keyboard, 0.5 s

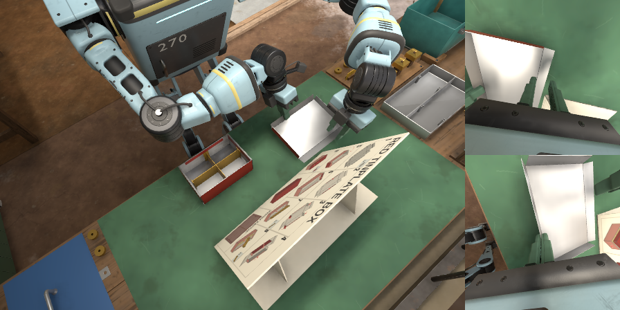R 100 684 536, 27 96 -13, 58 -26 -77, 0. L 241 681 460, -17 98 1, 59 12 -80, 26. Base. Camera 725, -8 86 50, 100 10 0

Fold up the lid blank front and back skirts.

R> f21 s1 i10 j8 L> a4 r39 w3 i12 j9
